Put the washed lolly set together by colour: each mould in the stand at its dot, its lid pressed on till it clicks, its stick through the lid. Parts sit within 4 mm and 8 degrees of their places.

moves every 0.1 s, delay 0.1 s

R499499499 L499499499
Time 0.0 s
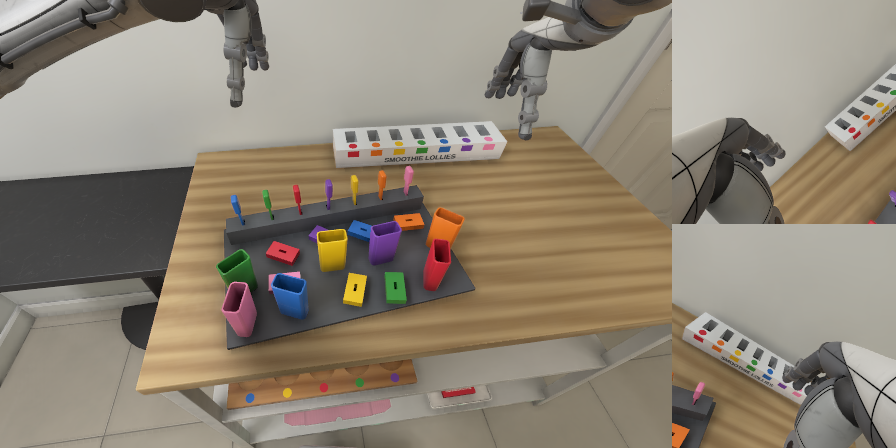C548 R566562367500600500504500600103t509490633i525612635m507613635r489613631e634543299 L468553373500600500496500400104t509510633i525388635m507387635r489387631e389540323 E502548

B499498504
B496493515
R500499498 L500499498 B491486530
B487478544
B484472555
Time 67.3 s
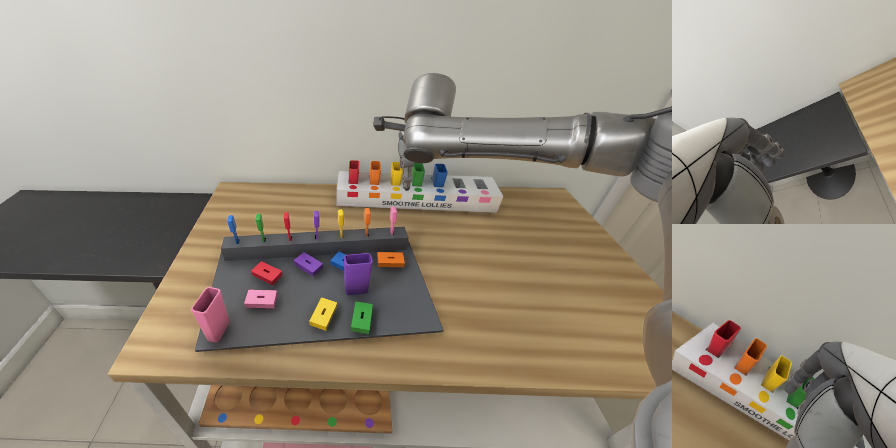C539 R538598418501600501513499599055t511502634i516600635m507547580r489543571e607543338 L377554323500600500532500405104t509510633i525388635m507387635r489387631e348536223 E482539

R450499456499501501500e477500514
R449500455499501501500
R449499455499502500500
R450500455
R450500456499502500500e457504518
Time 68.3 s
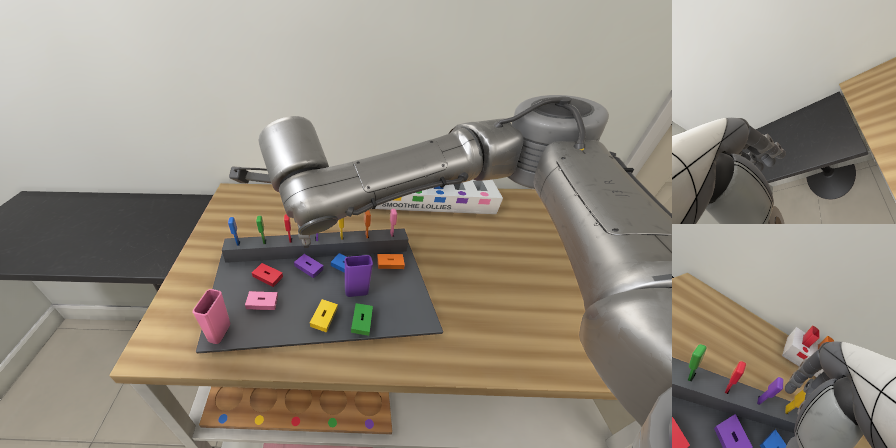C539 R485599371500600500519500598055t511502634i516600635m507547580r489543571e569544353 L377555323500600500532500405104t509510633i525388635m507387635r489387631e348536223 E482539

R451502456499502500500e436469497
R452503456e436480493
R453503457499501500500e436481488
R458505461500501500500e442488486
R464505467500501501500e450499486
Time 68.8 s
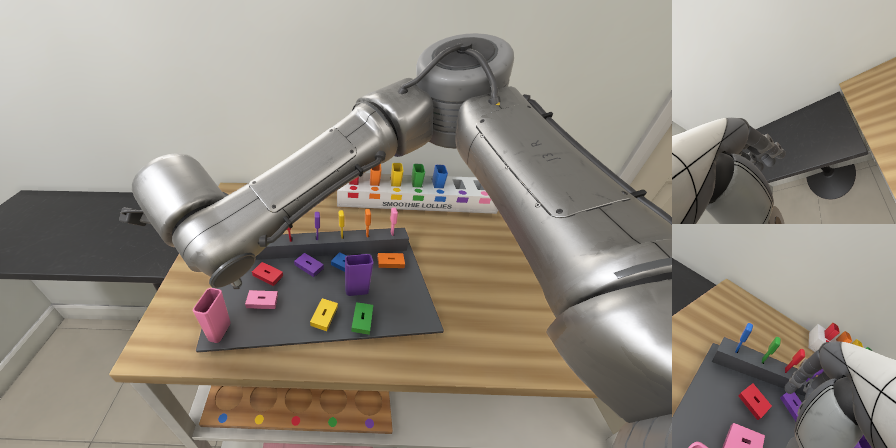C539 R459601348501600500522500598055t511502634i516600635m507547580r489543571e535528350 L377555323500600500532500405104t509510633i525388635m507387635r489387631e348536223 E482539

R474506475500501501500e465505490
R484506484
R493504492
R498501497
hold
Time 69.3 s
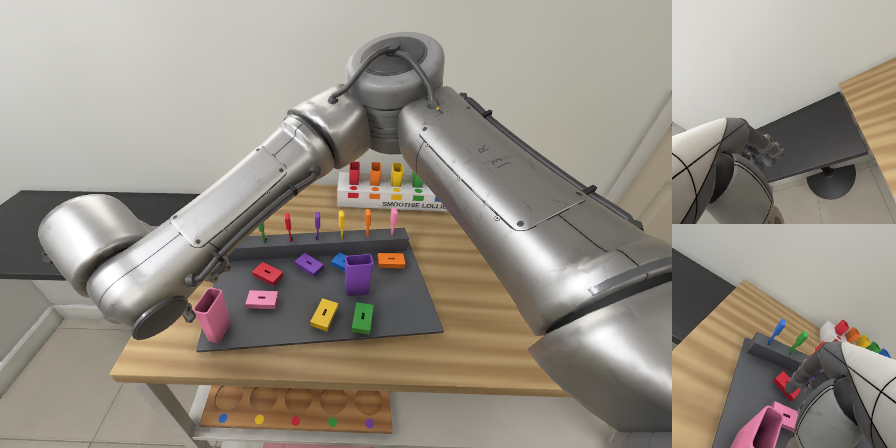C539 R446604337500600501524499597055t511502634i516600635m507547580r489543571e518529345 L377555323500600500532500405104t509510633i525388635m507387635r489387631e349536223 E482539

hold
hold
hold
R502500500
hold
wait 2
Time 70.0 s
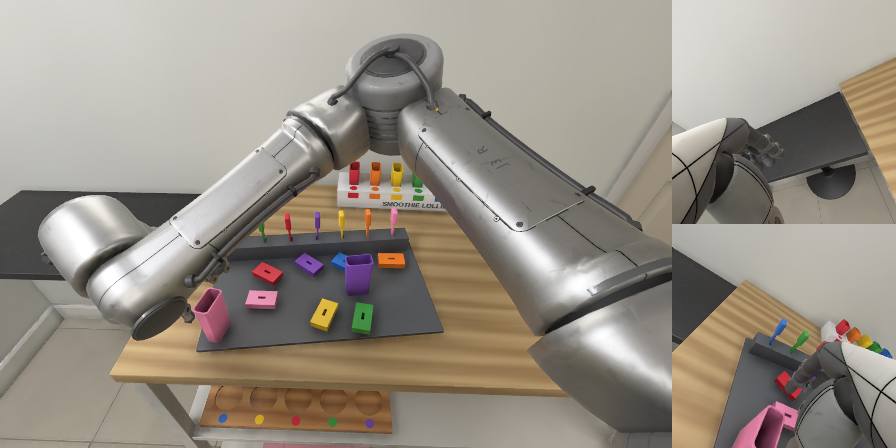C539 R446604337500600500523500597055t511502634i516600635m507547580r489543571e518529345 L377555323500600500532500405104t509510633i525388635m507387635r489387631e348536223 E482539

R502507499t501505500i500497500
R502515499t501508500i500493500
R502521500t502510500i500491500
R501521500t502511501i500490500
R501517499t502511501i500490500
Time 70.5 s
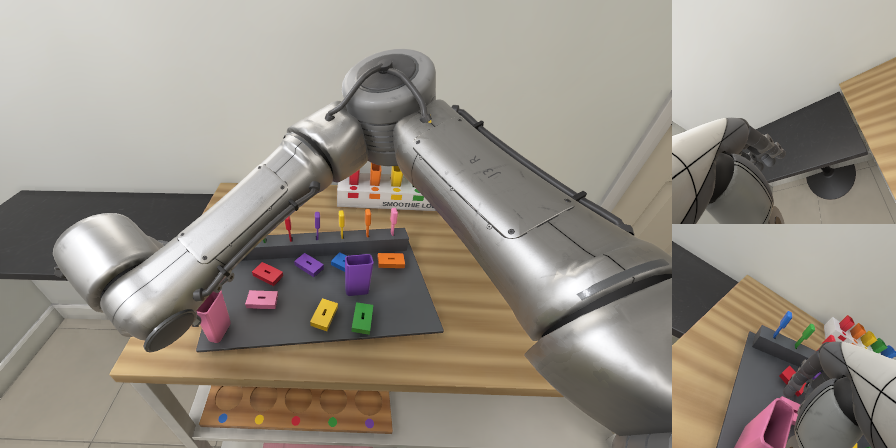C539 R446611337500600500524500597042t512511634i516592635m507547580r489543571e518533346 L377555323500600500532500405104t509510633i525388635m507387635r489387631e348536223 E482539

R501510499t502510500i500489500
Rt501508500i500489500
R502499499t499497500i500499500
R502491500499500500500t500508498i501490498m500500499r500500499
R504482502t501520496i503480496m500500496r500500497
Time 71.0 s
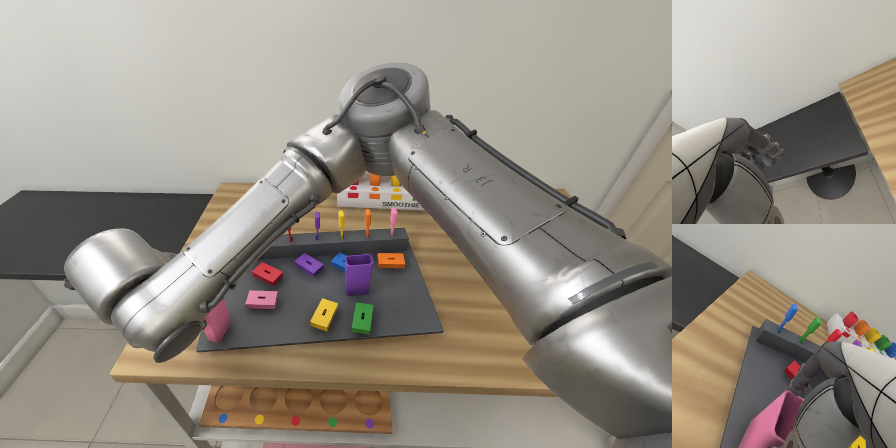C539 R446615337500600500524500597032t513517635i516583636m507547580r489543571e517536346 L377555323500600500532500405104t509510633i525388635m507387635r489387631e348536223 E482539

R515470509500500500500t502528493i503474493e518478503
R528462517t502527494m500500497r500500497
R540462526500499500500t502530493i503471493m500500497r500500497
R547469531500498500500t502529493m500500497r500500497
R550475533t503530493m500500497r500500497
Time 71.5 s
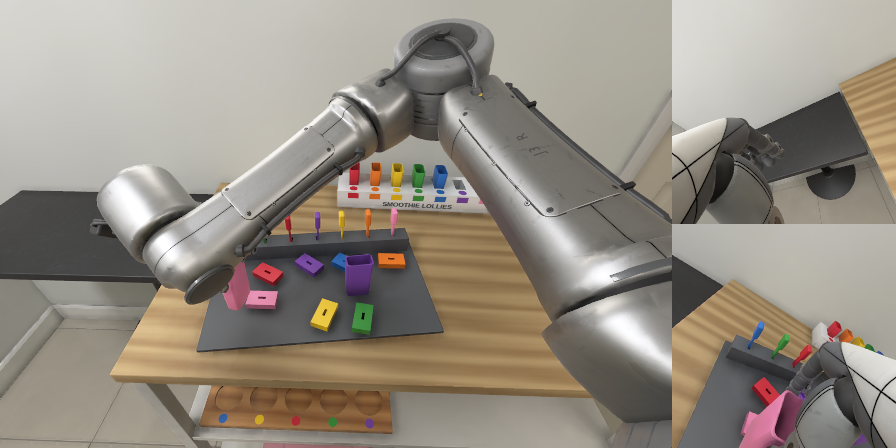C539 R459598346500600500522500597029t513519634i516581635m507547575r489543566e531526349 L378555323500600500532500405104t509510633i525388635m507387635r489387631e348536223 E482539

R550479534500499499500t502530492m500500497r500501497e560486501
R551482535500499499500t502530492m500500497r500501497
R552484534500498500500t502530492m500500497r500501497
R554486535t502529493i503471492m500501497r500501498
R554488536500499500500t502529493e558498487
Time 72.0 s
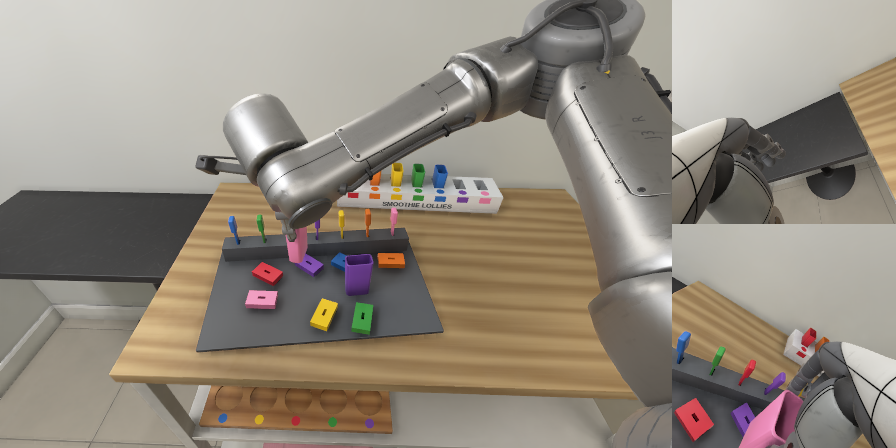C539 R485588364500600499519501598028t513520634i516581636m507547570r489544562e565520349 L377555323500600500532500405104t509510633i525388635m507387635r489387631e348536223 E482539

R553489536501499499500t503529493m500501498r500502499e553497484
R553490535501498499500t502529493e551501482
R554491535t502529493i505471492e549502480
R554493536500499500500t502529493
R554493536501499500500t502529493
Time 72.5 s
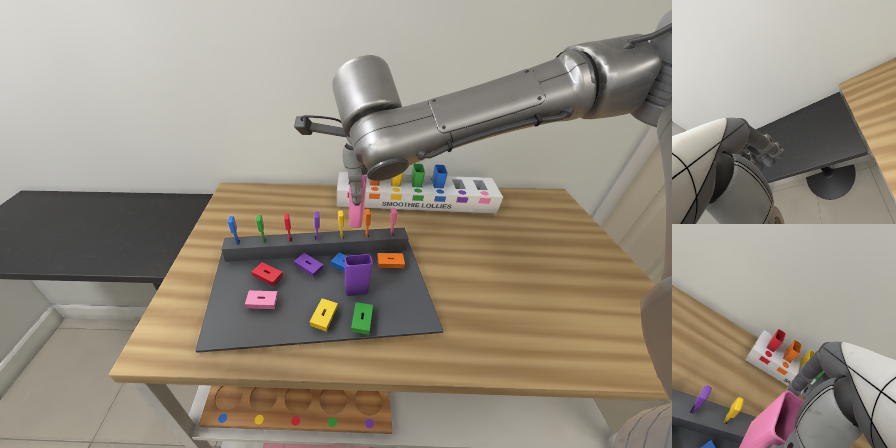C539 R513583384501600499517500599029t513519634i516581636m507549567r489547560e594519340 L377555323500600500532500405104t509510633i525388635m507387635r489387631e348536223 E482539

R554495536501498500500t502529493
R553496536t502529493
R553496535501499500500t502529493e524502482
R553497535501498500500t502529493e519500484
R553498536t502529493
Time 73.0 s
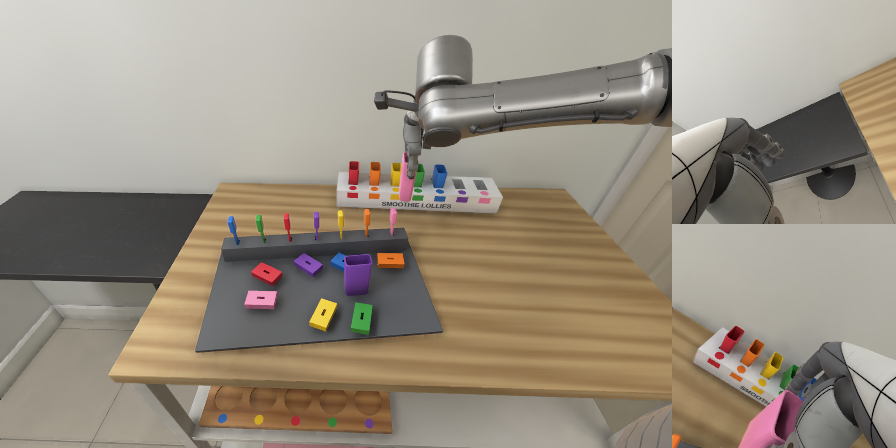C539 R541581404501600500514500599029t513519634i517581636m507549567r489547560e612522329 L377555323500600500532500405104t509510633i525388635m507387635r489387631e348536223 E482539

R553500536501499500500t503529493
R553502535501499500500t503529493
R553503535501498500500t503529493
R553504536t503529493
R552507536501499500500t503529493e496506506
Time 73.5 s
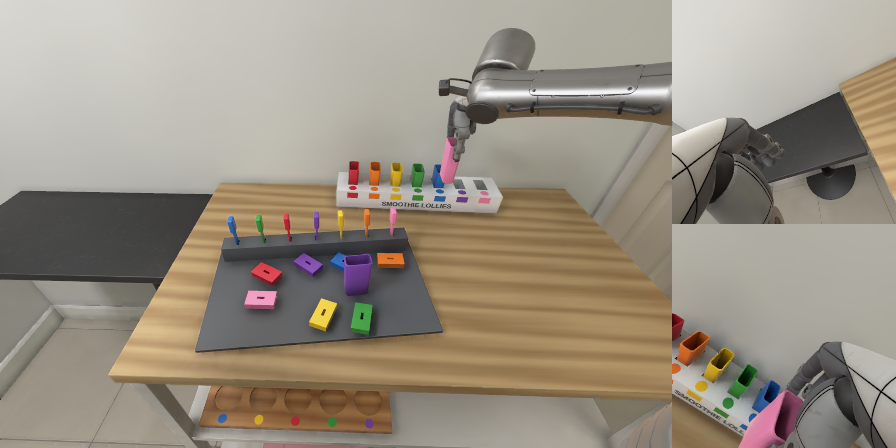C539 R570583424501600499510500599029t513519634i517581636m507549567r489547560e618524324 L377555323500600500532500405104t509510633i525388635m507387635r489387631e348536223 E482539

R551510535501499500500t503529493
R549513534501498500500t503529493
R546518532t503529493
R537523526t503529493
R526525519t503529493
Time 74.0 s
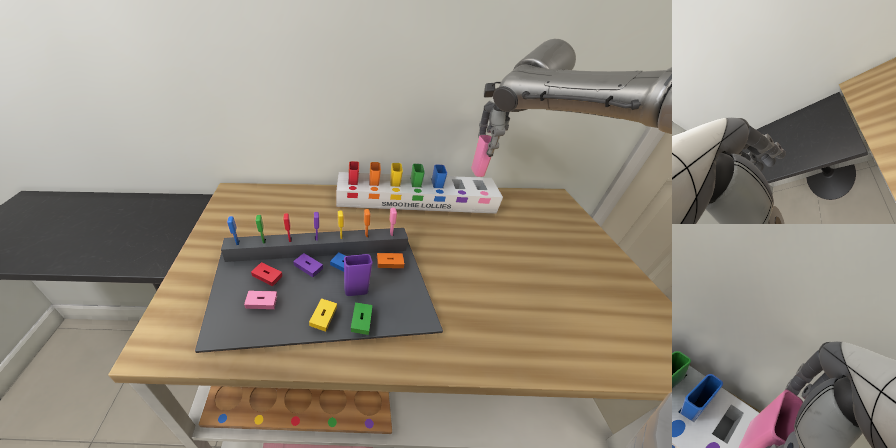C539 R597590442500600499507501600029t513519634i517581636m507549567r489547560e615530329 L377555323500600500532500405104t509510633i525388635m507387635r489387631e348536223 E482539

R513520510501500500500t503529493
R504514504t503529493
R499507500t503529493
Rt503529493
Rt503529493
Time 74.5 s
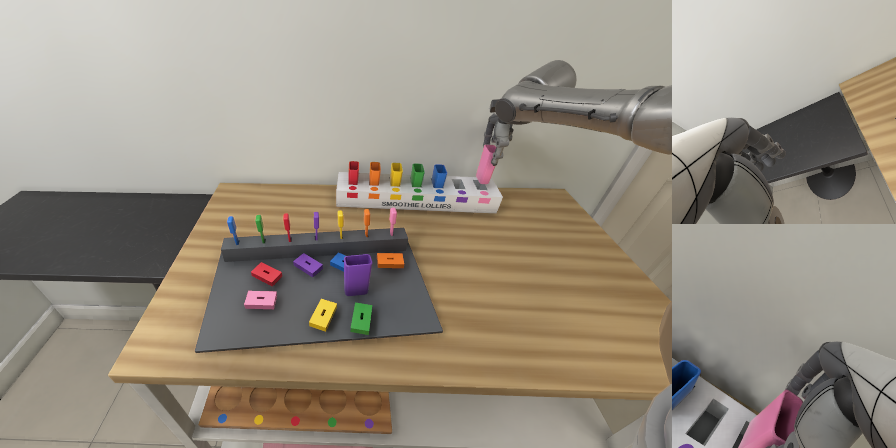C539 R602599447500600500507500600029t513519634i517581636m507549567r489547560e611536333 L377555323500600500532500405104t509510633i525388635m507387635r489387631e348536223 E482539

Rt503529493
Rt504529493
Rt504529493
R499499498t504529493
R498499498t504529493
R498499498t504529493
R499498498500499500500t504529493
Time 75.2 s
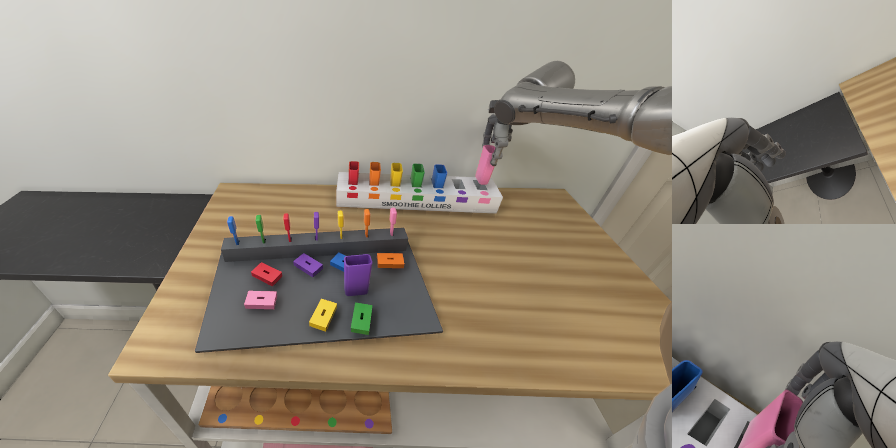C539 R602599446500600500507500600029t513519634i517581636m507549567r489547560e612536333 L377555323500600500532500405104t509510633i525388635m507387635r489387631e348536223 E482539

Rt504529493
Rt504529493
R500500499500501500500t504529493
R500503499501502500500t504529493
R501505498501502500500e498501502
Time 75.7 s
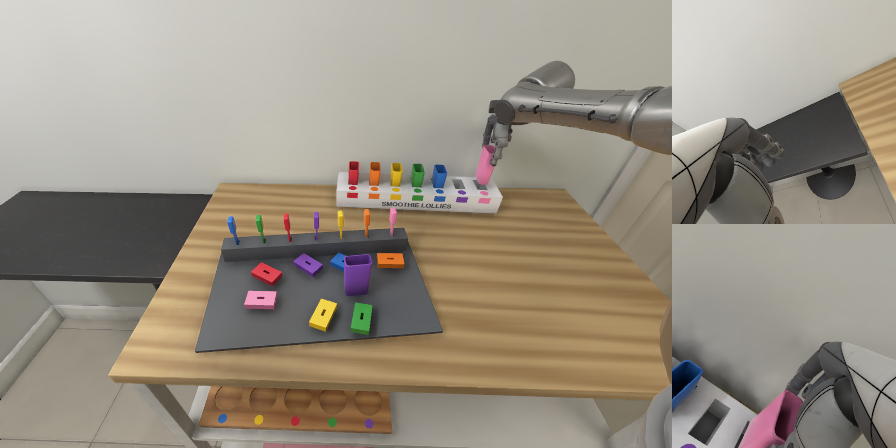C539 R602599446500600500508500600029t513519634i517581636m507549567r489547560e612536333 L377555323500600500532500405104t509510633i525388635m507387635r489387631e348536223 E482539

R501506498e497501503
R500506499
R500507499
R500507499
hold
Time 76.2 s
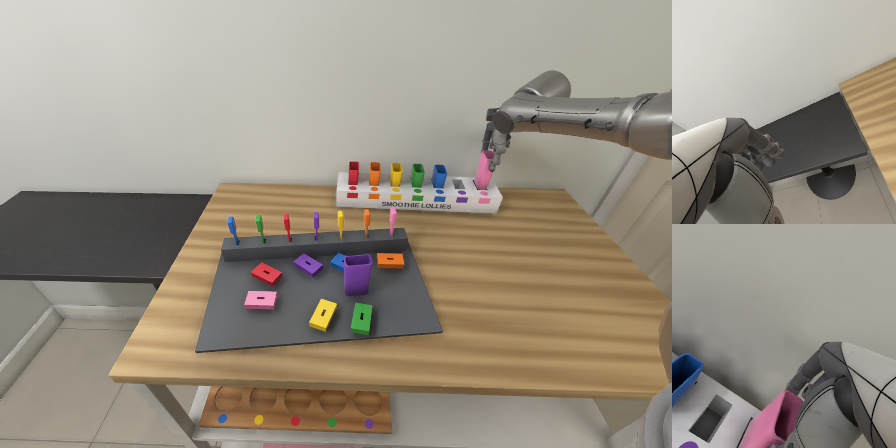C539 R602603446500600501509499600029t513519634i517581636m507549567r489547560e612537333 L377555323500600500532500405104t509510633i525388635m507387635r489387631e348536223 E482539

hold
R499498498
hold
R500501498
R500509499
R500517499
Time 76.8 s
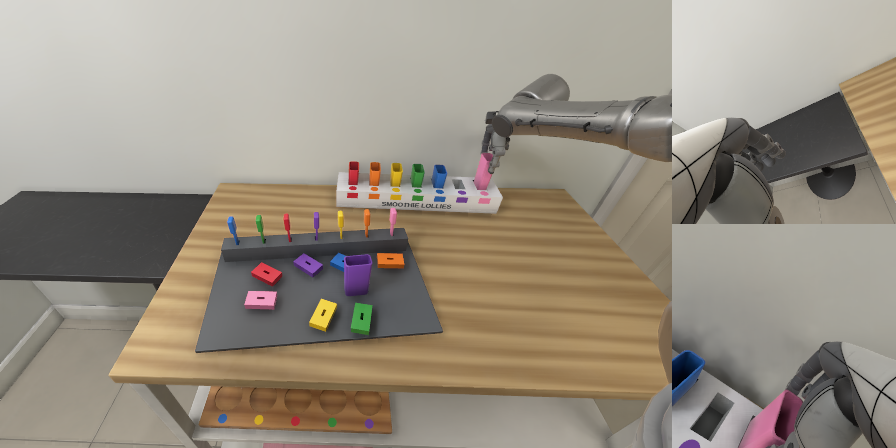C539 R602605446500600501509499600029t513519634i517581636m507549567r489547560e612538333 L377555323500600500532500405104t509510633i525388635m507387635r489387631e348536223 E482539

R499520499
R499519498
R500513498
R500507498
hold
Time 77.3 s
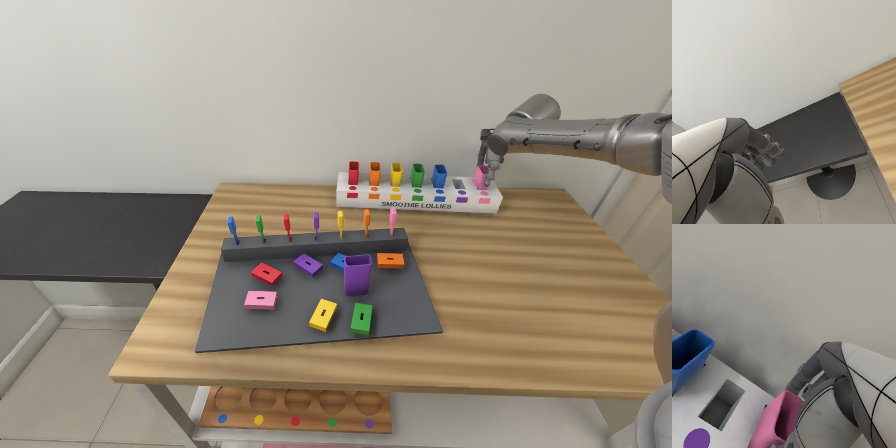C539 R602615446500600501509499600029t513519634i517581636m507549567r489547560e611542334 L377555323500600500532500405104t509510633i525388635m507387635r489387631e348536223 E482539

hold
R500500499
hold
Rt503518497i501482496
R500499499t500503500i500497500
R500498499t500499500i500501500
hold
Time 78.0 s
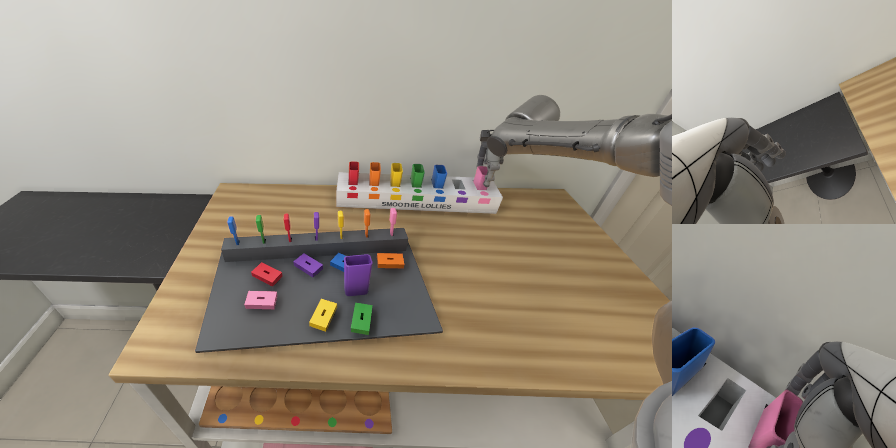C539 R602615446500600501509499600031t513518634i517582636m507549567r489547560e611543335 L377555323500600500532500405104t509510633i525388635m507387635r489387631e348536223 E482539

R500498499i500501500
R500497498t500499500
Rt499497500i500503500
R500496499t499493500i500507500m500499505r500498504
R500494499t499492500i500510500m500498508r500497507
R499488499t499491500i500510500m500498508r500497507
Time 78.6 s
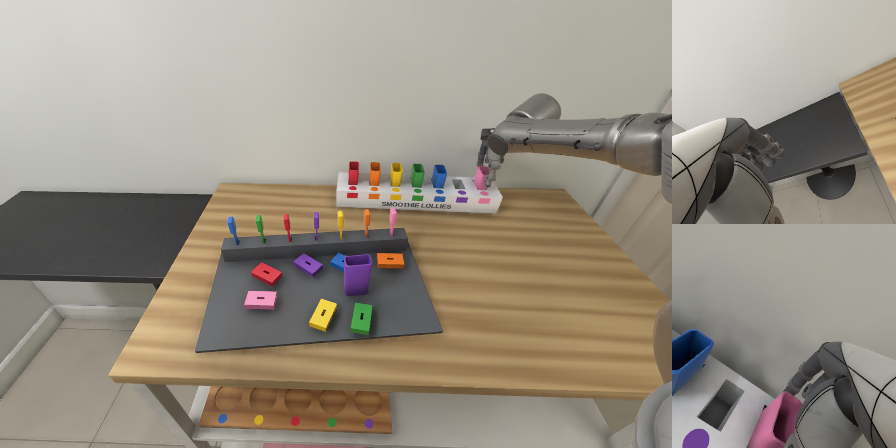C539 R602614446500600501509499600039t512513634i517589636m507548570r489545563e611542334 L377555323500600500532500405104t509510633i525388635m507387635r489387631e348536223 E482539

R498481497t499491500i500510500m500500507r500499506
R495476494500498500500t499493500m500501505r500500504e501487497
R489476487500494500500
R478479478500488500500
R470484471500483500500r500500501
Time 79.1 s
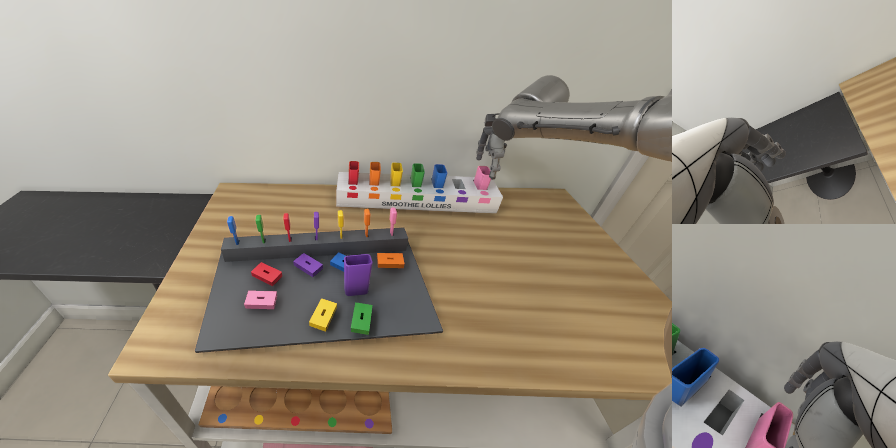C539 R599603443500600501503499600055t511502634i517600636m507547579r489543570e614537331 L377555323500600500532500405104t509510633i525388635m507387635r489387631e348536223 E482539

R465488467500480500500
R463491466499479500500
R463493465499479501500
R463495465499479501500e507491490
R464496465499479501500
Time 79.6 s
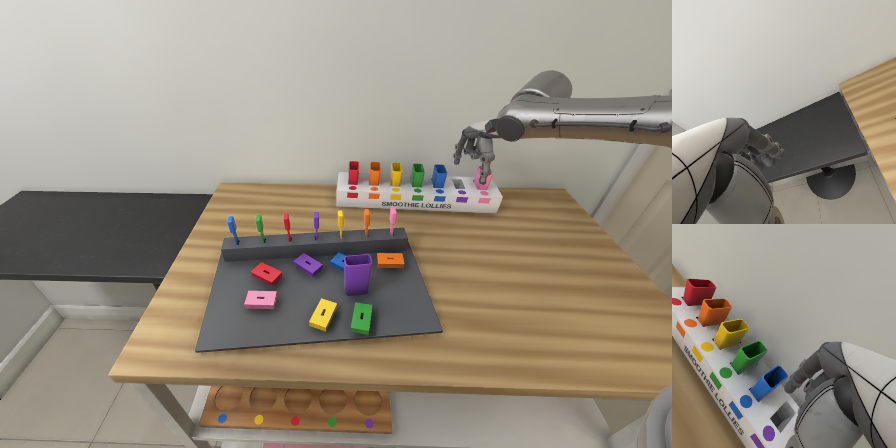C539 R580599426500600501467499594056t511502634i517600636m507547580r489543571e622531322 L377555323500600500532500405104t509510633i525388635m507387635r489387631e348536223 E482539

R463497465499479500500
R463498465499479500500
R463499465499479501500
R463499465499479501500
R463499465499479500500
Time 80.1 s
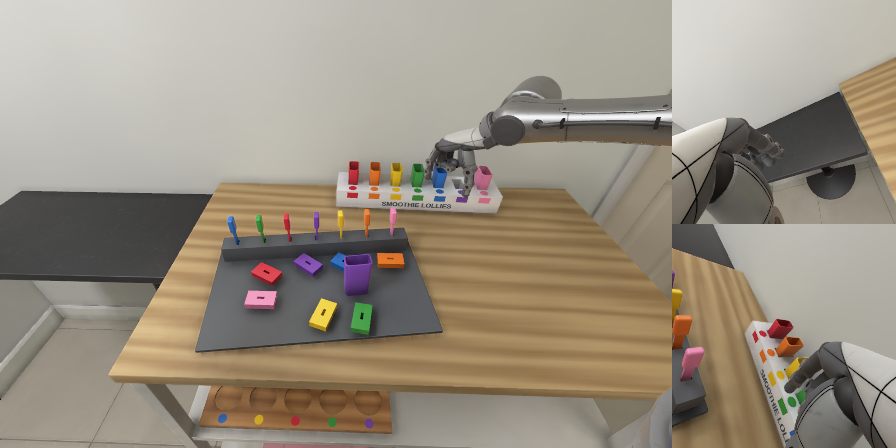C539 R561598408500600501434499575056t511502634i517600636m507547580r489543571e626528317 L377555323500600500532500405104t509510633i525388635m507387635r489387631e348536223 E482539

R462500465499479500500
R463501465499479501500e495497505
R463501465499479501500
R463501465499479501500
R463502465499479500500
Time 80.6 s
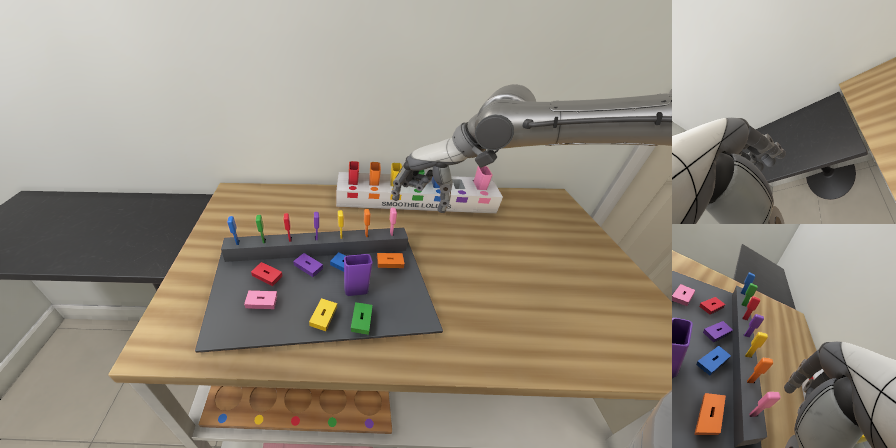C539 R542598390500600501411500546056t511502634i517600636m507547580r489543571e625527318 L377555323500600500532500405104t509510633i525388635m507387635r489387631e348536223 E482539

R463502466499479500500
R463503466499479500500
R463504465499480500500e485502517
R464506466500480501500e483502518
R467505468500481501500
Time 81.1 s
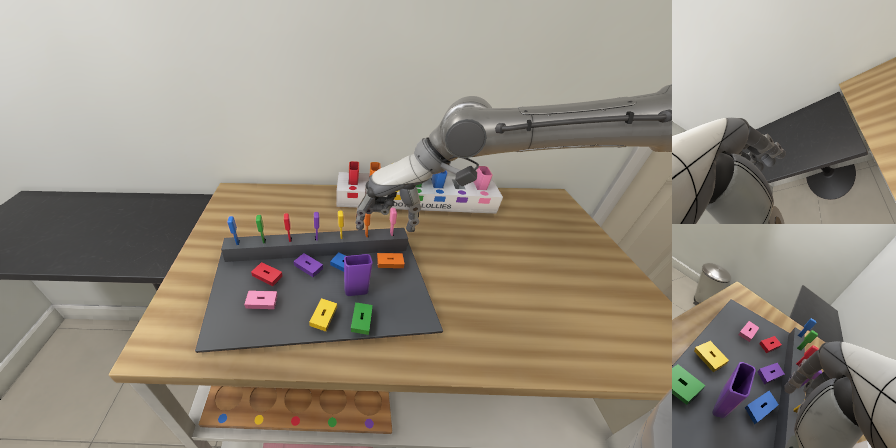C539 R523600372501600500400501509056t511502634i517600636m507547580r489543571e620528324 L377555323500600500532500405104t509510633i525388635m507387635r489387631e348536223 E482539

R473506473499484500500
R479506479499488500500
R487506487500493500500
R494504493500496501500
R498502497
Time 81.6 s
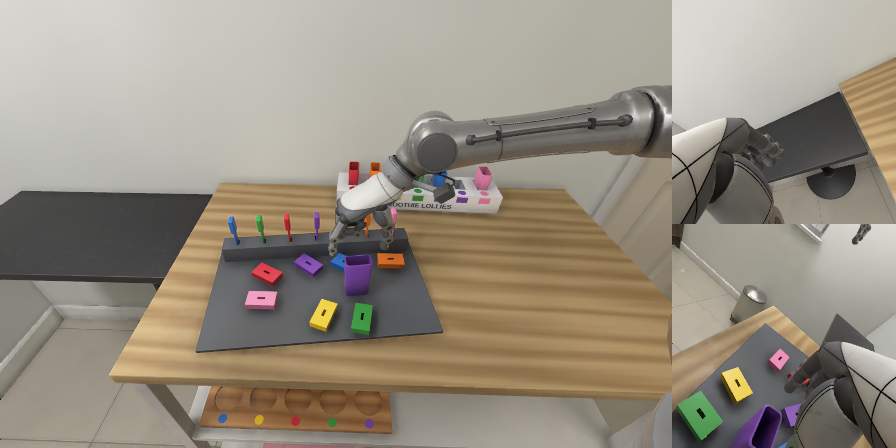C539 R511604361501600500401501487056t511502634i517600636m507547580r489543571e613530331 L377555323500600500532500405104t509510633i525388635m507387635r489387631e348536223 E482539

hold
R501500499
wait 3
R502499500
hold
hold
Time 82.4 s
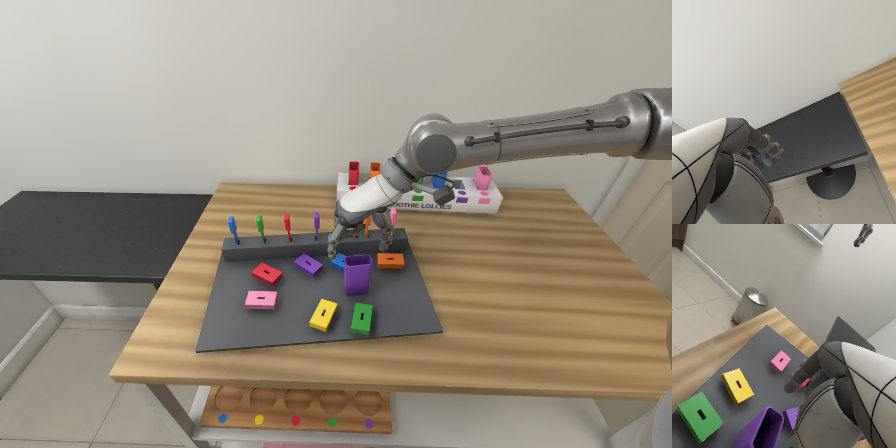C539 R511604361500600500401500486056t511502634i517600636m507547580r489543571e613531332 L377555323500600500532500405104t509510633i525388635m507387635r489387631e348536223 E482539

R501500499
hold
Ri500501500
R501506499t501503500i500498500
R501514498500501499500t501506500i499494500
R500519499t502509500i500491500
R500521499t502510500i500491500
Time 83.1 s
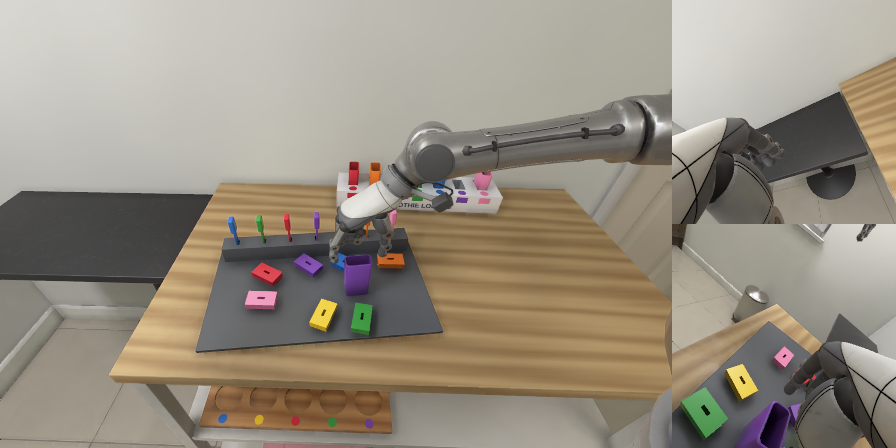C539 R511608361501600500401501487050t511506634i516596636m507547580r489543571e612532332 L377555323500600500532500405104t509510633i525388635m507387635r489387631e348536223 E482539

R501518499t502510500i500491499
R501511499t502510500i500490499
R501505499t502509500i500490500
R500501499t501508500i500490500e497499502
R500493499t500503499i501493499r500500499e499496500
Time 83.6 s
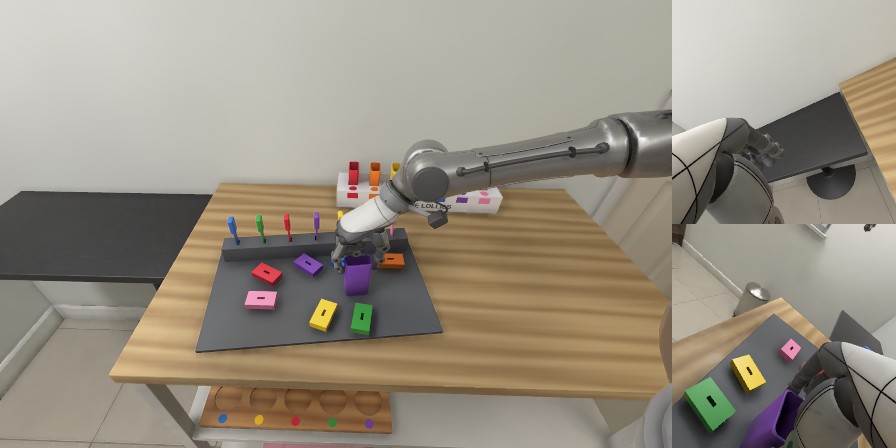C539 R511615361501600500401501487030t513519634i516584636m507547580r489543571e612536333 L377555323500600500532500405104t509510633i525388635m507387635r489387631e348536223 E482539

R500484499t500514497i502483497m500500497r500500497e501493498
R502470500500501500500t501526494i503474494e503488495
R504457502500502500500t502527494i503475494m500500497r500500497e504482492
R510454510500507500500t502530493i503472493m500500497r500500497e507481489
R518456520500512500500t503530493i503472492m500500497r500500497e510483486
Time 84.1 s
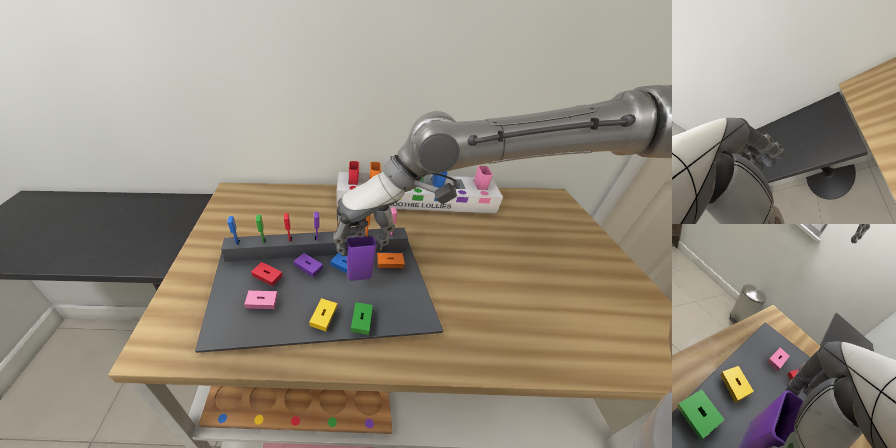C539 R512601362501600500401501489029t513519634i517581635m507547576r489544568e613530331 L377555323500600500532500405104t509510633i525388635m507387635r489387631e348536223 E482539

R525464527500516500500t503530493m500500497r500500497e512487485
R529471531500518500500t503530493m500500497r500501497e512491485
R531477534500520500500t503530493m500500497r500501497e510493487
R532482534500521500500t503530493m500500497r500501497e509496489
R532485535500521500500t503530492m500500497e507496491
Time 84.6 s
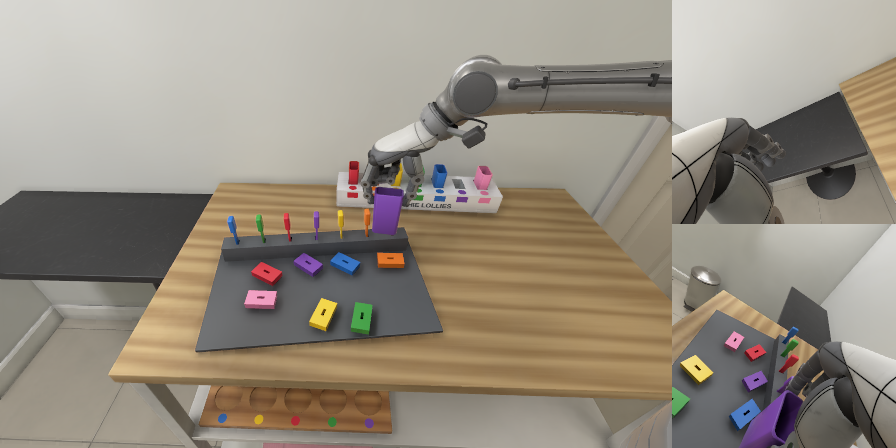C539 R526585378500600500402500521029t513519634i517581635m507548571r489545563e620523322 L377555323500600500532500405104t509510633i525388635m507387635r489387631e348536223 E482539

R532487535500521500500t503530492m500501497r500501498
R533490535501521500500t503529492
R533492536501522499500t502529493i503471492r499502499
R533494536501522499500t502528493
R533496536501522499500t502529493
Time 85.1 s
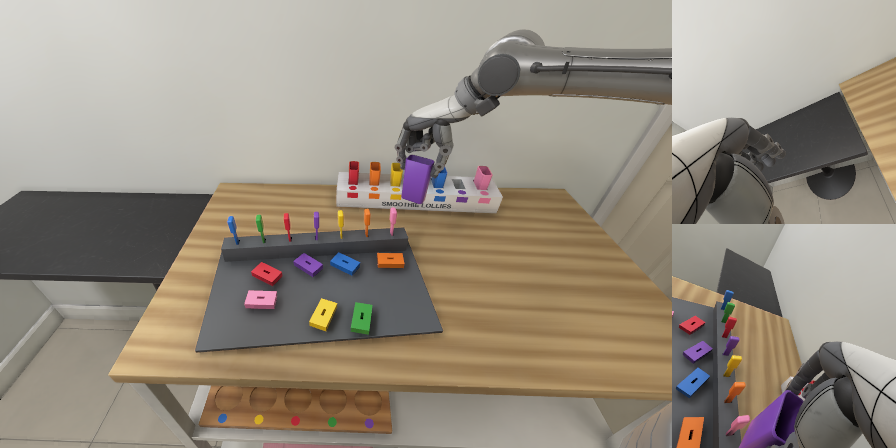C539 R543579397500600499418500558029t513519634i517581635m507549568r489546560e623522318 L377555323500600500532500405104t509510633i525388635m507387635r489387631e348536223 E482539

R533498536501522499500t502529493
R532499535501521500500t502529493e494500507
R532501535501521500500t502529493
R532503536501522499500t502529493
R533505536501522499500t502529493
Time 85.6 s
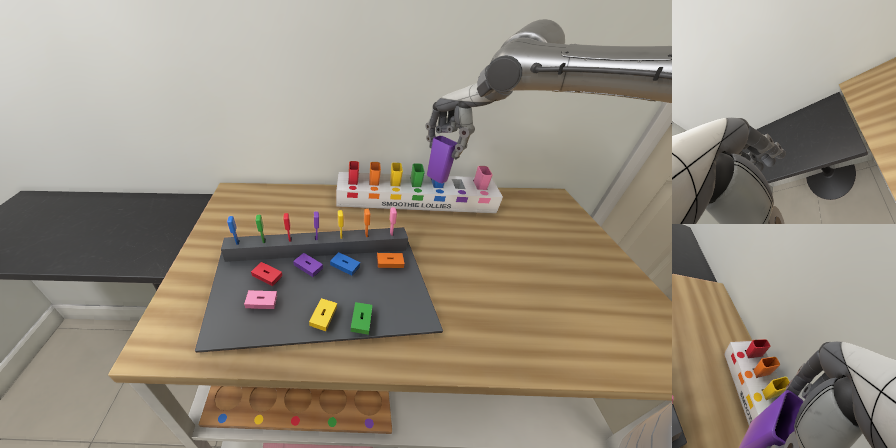C539 R561579417499600499447500585029t513519634i516581635m507549568r488547560e621523320 L377555323500600500532500405104t509510633i525388635m507387635r489387631e348536223 E482539

R533507536501521499500t502529493
R532510536501521499500t502529493
R531513535501521499500t502529493
R530518533501521499500t502529493e481510520
R528523532501520499500t502529493e479512520
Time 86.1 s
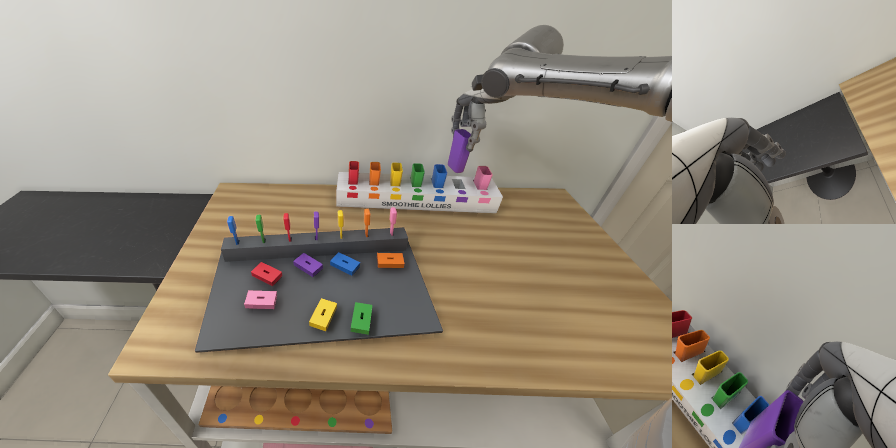C539 R578584436499600499484501599029t513519634i516581635m507549568r488547560e615527328 L377555323500600500532500405104t509510633i525388635m507387635r489387631e348536223 E482539

R522526526502515499500t502529493
R516529518501511499500t502529493
R509525509501506499500t502529493
R503518503501503499500t502529493
R500509499t502529493
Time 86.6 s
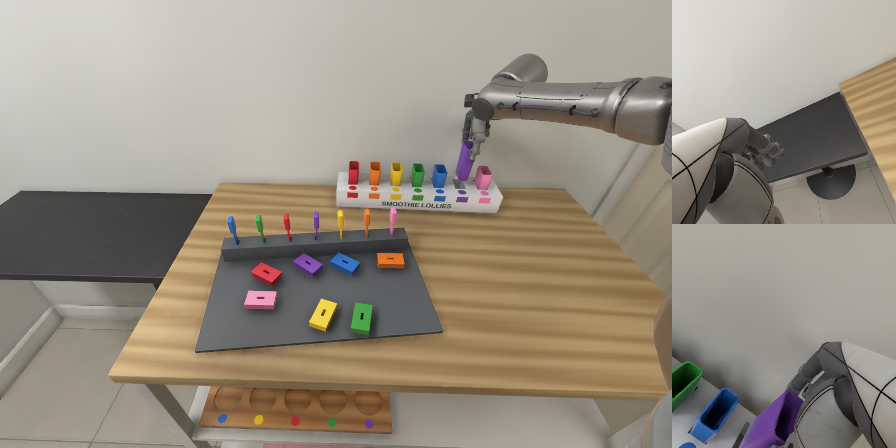C539 R587597447499600500505501600029t513519634i516581635m507549568r488547560e608534335 L377555322500600500532500405104t509510633i525388635m507387635r489387631e348536222 E482539

R499503499t502529493
Rt502529493
Rt502529493
Rt502529493
Rt502529493
R499498498t502529493
Rt502529493
R499498498t502529493
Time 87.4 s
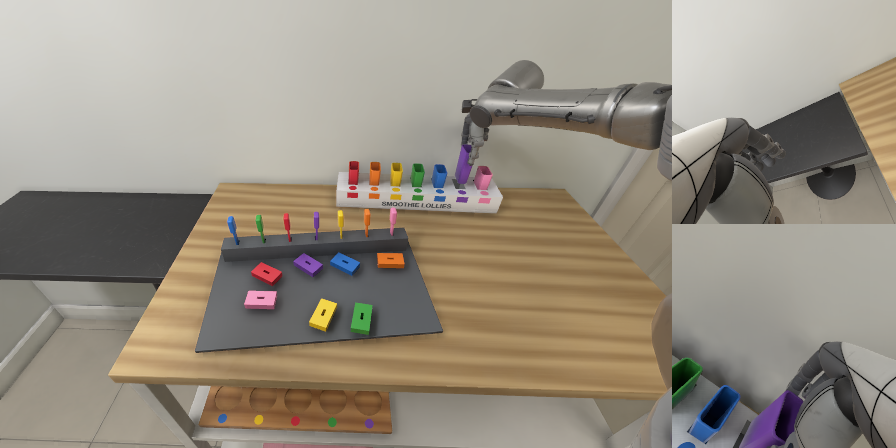C539 R587599447500600500506500600029t513519634i516581635m507549568r488547560e608535336 L377555323500600500532500405104t509510633i525388635m507387635r489387631e348536223 E482539

Rt502529493
Rt502529493
Rt502529493
R500500499t502529493
R500503499500501500500t502529493
R499506499t502529493
R499507499500501500500t502529493
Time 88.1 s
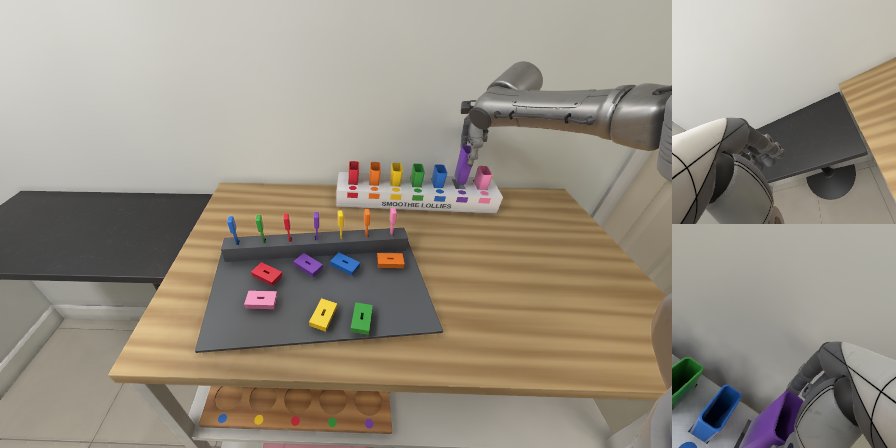C539 R587600447500600500507500600029t513519634i516581635m507549568r488547560e608535336 L377555323500600500532500405104t509510633i525388635m507387635r489387631e348536223 E482539

R500506499t502529493
R501507499t502529493
R500507498t502529493
Rt502529493
Rt502529493
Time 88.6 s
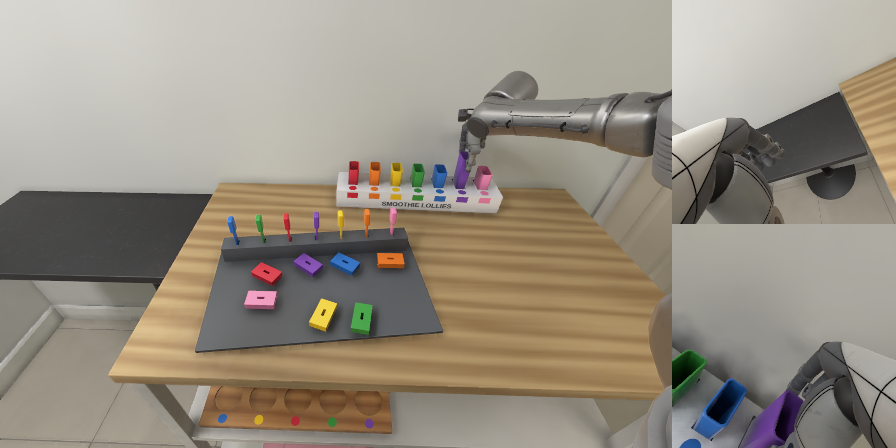C539 R587604447500600500507500600029t513519634i516581635m507549568r488547560e607537336 L377555323500600500532500405104t509510633i525388635m507387635r489387631e348536223 E482539

R500498499t502529493
Rt502529493
R500502499t502529493
R500509499t502529493
R500516499t502529493
R500520498t502529493e495508505
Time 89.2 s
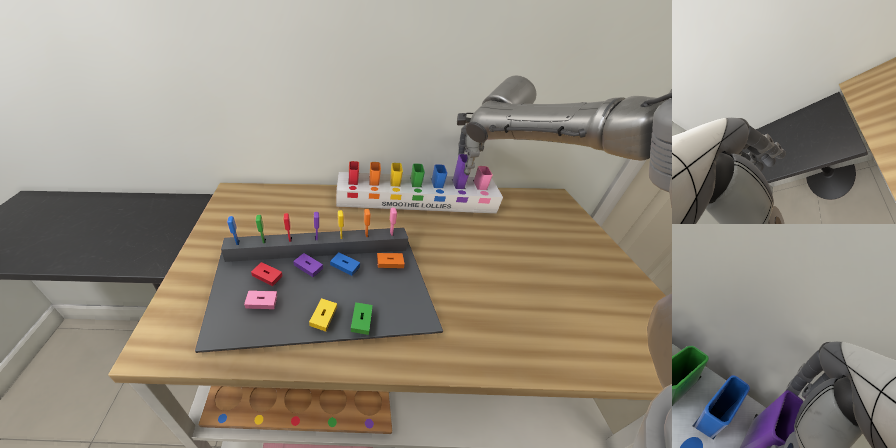C539 R587607448500600500507500600029t513519634i516581635m507549568r488547560e607538337 L377555323500600500532500405104t509510633i525388635m507387635r489387631e348536223 E482539

R500519498t502529493
R500513499t502529493
R500508499t502529493
Rt502529493
Rt502529493
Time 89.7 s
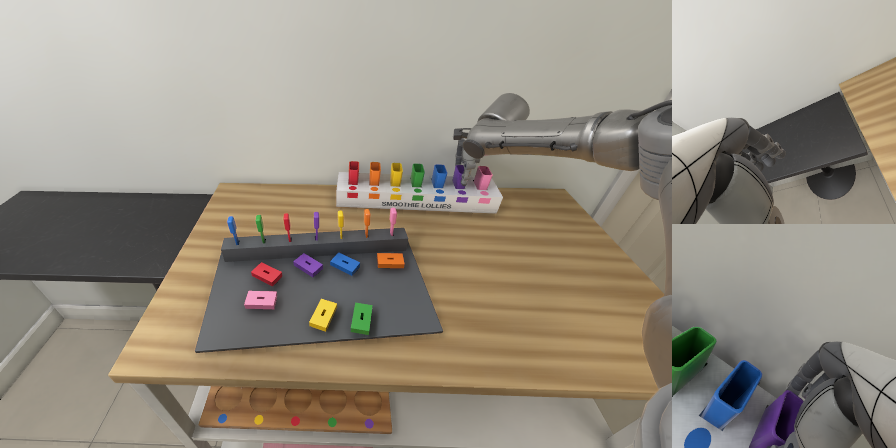C539 R587615448500600500507500600029t513519634i516581635m507549568r488547560e606542338 L377555323500600500532500405104t509510633i525388635m507387635r489387631e348536223 E482539

Rt502529493
Rt502529493
Rt501518497i502482497
Rt500503500i500497500
R500499498t500499500i500501500
hold
R501498499t500499500
R500497499i500500499
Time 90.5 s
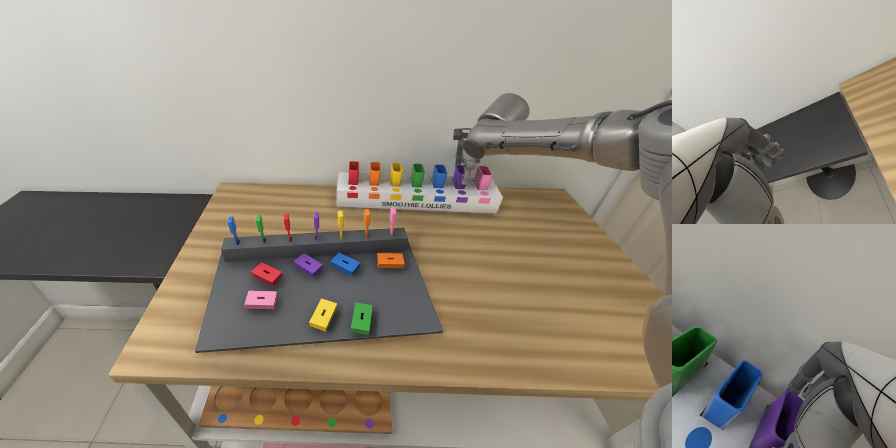C539 R587615447500600500507500600032t513517634i516583635m507549568r488547560e606542338 L377555323500600500532500405104t509510633i525388635m507387635r489387631e348536223 E482539

Rt499496500i500503500
R500497498t499493500i500508500m500499505r500498504
R500494498t499491500i500511501m500498508r500499505
R500487499t499493500i500509500m500498508r501499506
R498481498i500504500m500500506r501499506
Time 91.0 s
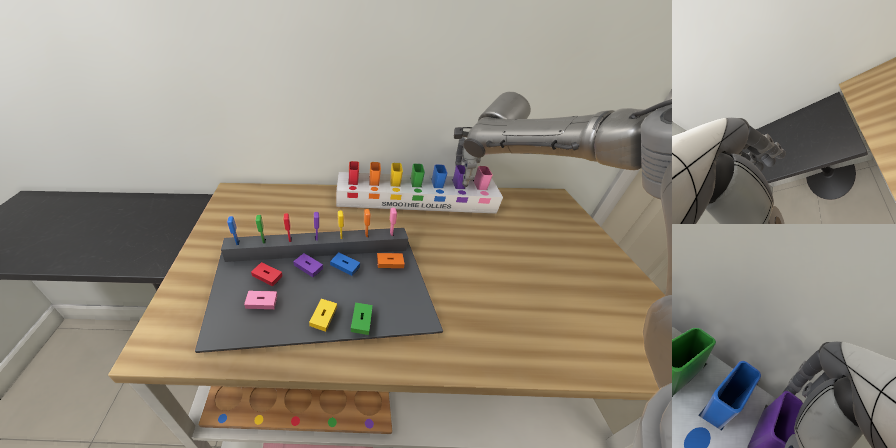C539 R587613447500600500507500600042t512510634i516591635m507547573r488545563e607541337 L377555323500600500532500405104t509510633i525388635m507387635r489387631e348536223 E482539

R492475494500498500500m500501504r500499505
R483474488500495500500r500498504
R470476480500492500500m500500502
R459481473500490500500e506485493
R453485470499488500500e504487494
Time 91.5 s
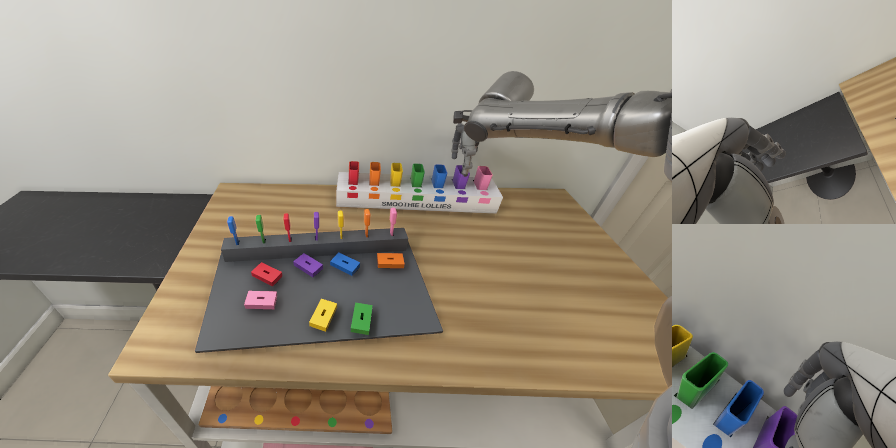C539 R580602443500600500501500600048t511506634i516595635m507547579r489543571e610535334 L377555323500600500532500405104t509510633i525388635m507387635r489387631e348536223 E482539

R451488469499487500500e502490496
R450491469499487500500e500493498
R450493468499487500500e498494500
R450494468500487501500e496495502
R450495468500487501500
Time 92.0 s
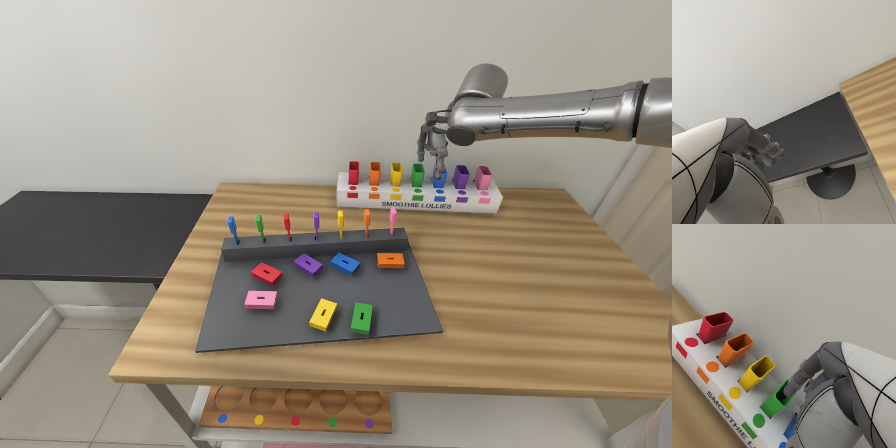C539 R554596427501600500478500598048t511506634i516595635m507547580r489543571e612529331 L377555323500600500532500405104t509510633i525388635m507387635r489387631e348536223 E482539

R450496468499487501500
R450497468499487501500
R450499469499487500500
R450500469499487500500e484498511
R451500469500487501500e482498512
